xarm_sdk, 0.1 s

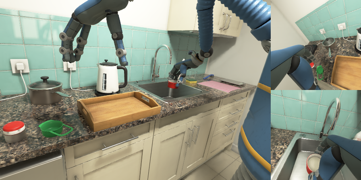R 455 -612 86, 29 16 -94, 48 -87 0, 79, tips 26 22 198, 37 127 200, 7 126 200, -22 120 194. L 787 46 310, 0 0 -100, -100 0 0, 154, tips 26 17 196, 37 -167 199, 7 -168 200, -22 -169 194. Camera 560 548 380, 16 -93 -32, -98 -19 7
right.set_servo_cartesian([455.2, -612.4, 86.2, -180.0, -19.3, 29.0])
right.set_gripper_position(434)
right.move_thumb(26.4, 22.1, 197.9)
right.move_index(37.0, 126.9, 199.7)
right.move_middle(6.5, 126.1, 199.9)
right.move_ring(-21.8, 119.5, 193.8)
left.set_servo_cartesian([786.7, 46.1, 310.5, 179.9, 0.1, -90.0])
left.set_gripper_position(850)
left.move_thumb(26.5, 17.3, 196.4)
left.move_index(37.1, -167.0, 198.5)
left.move_middle(7.1, -167.7, 199.6)
left.move_ring(-22.1, -168.6, 193.7)

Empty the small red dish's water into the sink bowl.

right.set_servo_cartesian([456.3, -611.1, 88.3, -179.1, -12.3, 29.3])
right.set_gripper_position(353)
right.move_thumb(28.6, 54.3, 192.8)
right.move_index(36.1, 107.0, 197.5)
right.move_middle(6.9, 113.4, 197.5)
right.move_ring(-21.8, 119.3, 193.7)
left.set_servo_cartesian([786.6, 46.1, 310.6, 179.9, 0.1, -90.0])
